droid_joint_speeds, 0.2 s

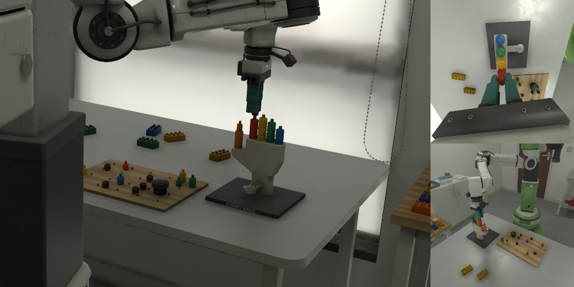R joints 66 99 -103 100 97 -76 -46, 841 -237 231, 0 0 -100, -98 21 0, 17. Torso joints 418. Base. Camera -857 -365 651, 95 12 -29, 15 -99 6

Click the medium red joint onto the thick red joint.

[-0.02, -0.04, -0.04, -0.03, -0.03, 0.02, 0.34, 1.00, 0.000, 0.000, 0.000, 0.00]
